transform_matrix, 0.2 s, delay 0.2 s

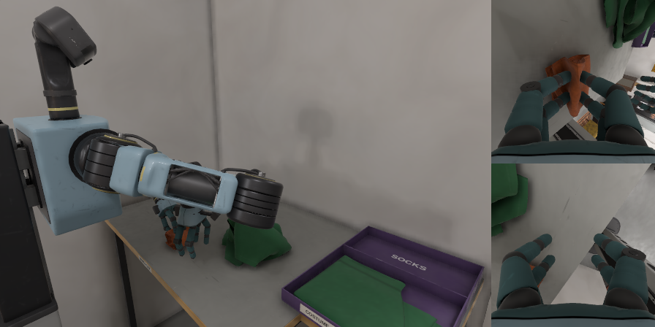R 289 -139 116, 0 0 -100, -91 -42 0, 59, tips 19 -38 131, 19 37 131, -19 37 131, -19 -37 131. L 369 99 43, 2 -71 -70, 2 -70 71, 4, tips 19 12 130, 19 -8 128, -19 -10 129, -19 13 131. Base. Camera -105 -785 574, 66 70 -27, 72 -69 -3
right matrix: 0.420 -0.908 0.001 0.289 -0.908 -0.419 0.005 -0.139 -0.004 -0.003 -1.000 0.116; gripper: 0.059; thumb: 0.019 -0.038 0.131; index: 0.019 0.037 0.131; middle: -0.019 0.037 0.131; ring: -0.019 -0.037 0.131
left matrix: 1.000 0.017 0.024 0.369 0.029 -0.704 -0.709 0.099 0.005 0.710 -0.704 0.043; gripper: 0.004; thumb: 0.019 0.012 0.130; index: 0.019 -0.008 0.128; middle: -0.019 -0.010 0.129; ring: -0.019 0.013 0.131
base: 0.000 0.000 0.000

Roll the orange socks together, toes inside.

right matrix: 0.420 -0.908 0.001 0.288 -0.908 -0.420 0.004 -0.139 -0.003 -0.003 -1.000 0.116; thumb: 0.019 -0.037 0.131; index: 0.019 0.038 0.131
left matrix: 0.999 0.022 0.025 0.369 0.033 -0.702 -0.711 0.103 0.002 0.712 -0.702 0.042; gripper: 0.000; thumb: 0.019 -0.001 0.124; index: 0.019 0.010 0.119; middle: -0.019 0.010 0.119; ring: -0.019 -0.011 0.118
